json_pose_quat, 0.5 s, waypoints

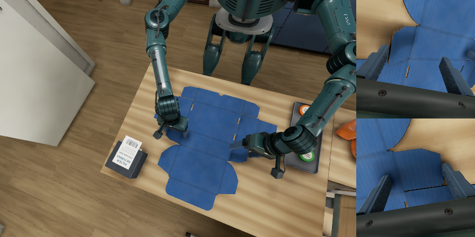R 656 -144 876, 17 6 -98, -1 -100 -6, 81. L 660 131 927, 17 -45 -88, -1 -89 46, 81. Base. Camera 795 -3 1583, -27 -20 -94, -32 94 -11
{"right": {"position": [0.656, -0.144, 0.876], "rotation": [0.029, -0.996, 0.006, -0.084], "gripper": 0.081}, "left": {"position": [0.660, 0.131, 0.927], "rotation": [0.235, 0.968, 0.017, 0.084], "gripper": 0.081}, "base": [0.000, 0.000, 0.000]}

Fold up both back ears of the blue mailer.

{"right": {"position": [0.655, -0.139, 0.874], "rotation": [0.038, -0.996, 0.005, -0.082], "gripper": 0.080}, "left": {"position": [0.658, 0.068, 0.940], "rotation": [0.320, 0.944, 0.020, 0.078], "gripper": 0.056}, "base": [0.000, 0.000, -0.001]}
